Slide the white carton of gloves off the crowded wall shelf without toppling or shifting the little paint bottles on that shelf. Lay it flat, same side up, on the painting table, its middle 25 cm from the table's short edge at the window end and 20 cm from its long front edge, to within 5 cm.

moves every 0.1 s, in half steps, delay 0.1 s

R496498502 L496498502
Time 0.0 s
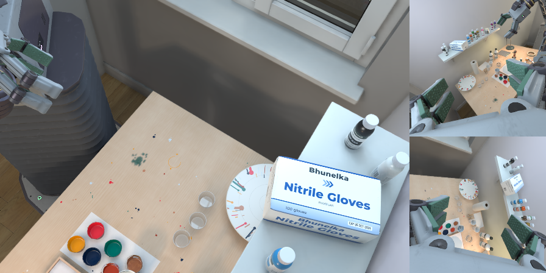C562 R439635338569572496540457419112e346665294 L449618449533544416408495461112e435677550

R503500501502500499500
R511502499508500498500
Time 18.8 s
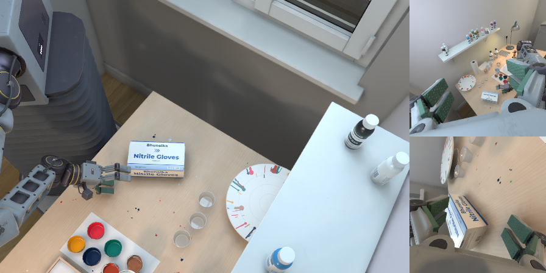C562 R442799355583555512446584493112e386691283 L448618449533544416408495461112e435676550

R495494487
hold
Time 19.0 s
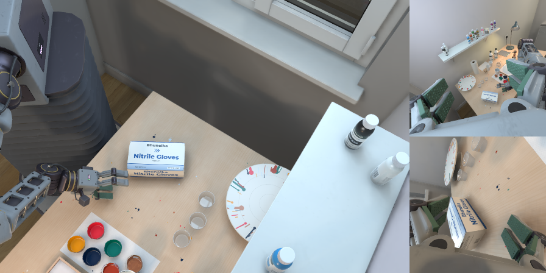C562 R441799353584553513448585492112e385690283 L449618449533544416408495461112e435676550

hold
hold
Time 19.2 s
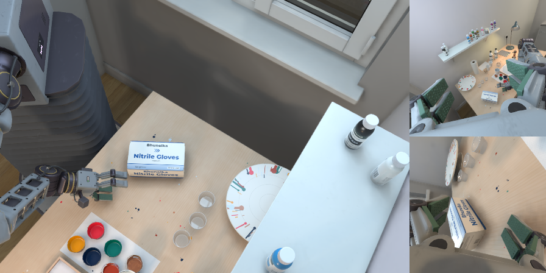C562 R441799353584553513448585492112e385690283 L449618449533544416408495461112e435676550

hold
hold
R499496503
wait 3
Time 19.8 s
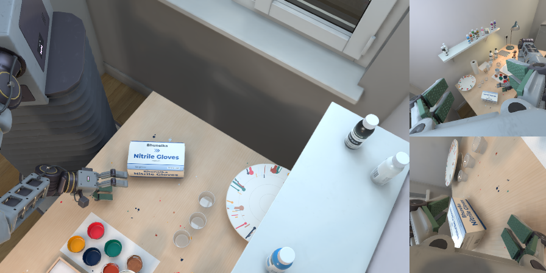C562 R441799353584553513448585492112e385690283 L449618449533544416408495461112e435676550

hold
R498496501
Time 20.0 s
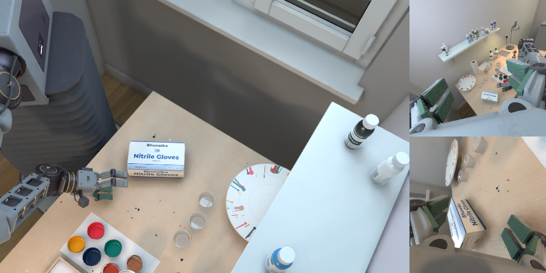C562 R441799353584553513448585492112e385690283 L449618449533544416408495461112e435676550

hold
hold
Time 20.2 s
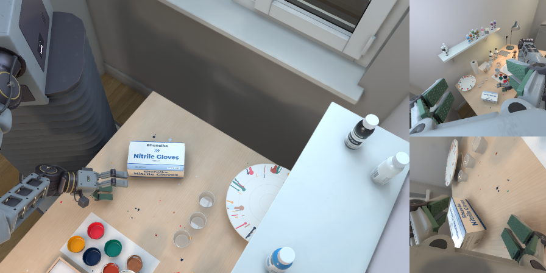C562 R441799353584553513448585492112e385690283 L449618449533544416408495461112e435676550

hold
hold
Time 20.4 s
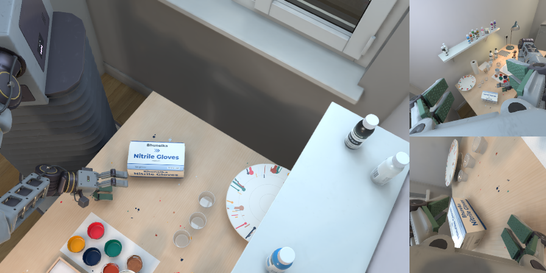C562 R441798353584553513448585492112e385690283 L449618449533544416408495461112e435676550

done
